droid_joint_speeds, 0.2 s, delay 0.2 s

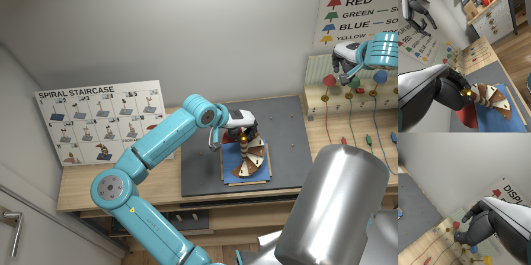R joints 139 51 -105 115 86 -77 64, 500 -212 1142, 0 0 -100, 100 0 0, 16, tips 15 25 124, 15 69 125, 7 44 74. L joints 107 39 -95 103 109 -54 -22, 480 70 1005, 0 1 -100, -16 99 1, 13, tips 17 -33 124, 24 -62 125, 6 -61 124. Torso joints 271. Base. Camera -28 191 1953, 51 0 -86, -24 -96 -14

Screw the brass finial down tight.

[0.00, 0.00, 0.00, 0.00, 0.00, 0.00, 0.00, 0.83, 0.000, 0.000, 0.000, 0.000, 0.000, 0.000, 0.000, 0.000, 0.000, -0.15, -0.72, 0.24, -1.12, 0.35, -1.43, -1.94, 1.00, 0.000, 0.000, 0.000, 0.000, 0.000, 0.000, 0.000, 0.000, 0.000, 0.000, 0.000, 0.000, 0.00]
